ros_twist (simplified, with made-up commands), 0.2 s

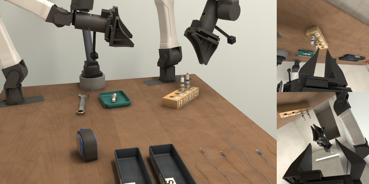R 166 103 1002, 24 95 -20, -93 28 22, 75. L 300 323 932, 13 -47 -87, 99 2 13, 24. Camera 1345 -323 1234, -88 34 -32, 37 93 -3

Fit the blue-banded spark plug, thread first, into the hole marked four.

right_twist: {linear: {x: 0.000, y: 0.000, z: 0.000}, angular: {x: 0.00, y: 0.00, z: 0.00}}
right_gripper: {position: 0.075}
left_twist: {linear: {x: 0.023, y: 0.028, z: 0.020}, angular: {x: 0.05, y: -0.07, z: 0.10}}
left_gripper: {position: 0.024}
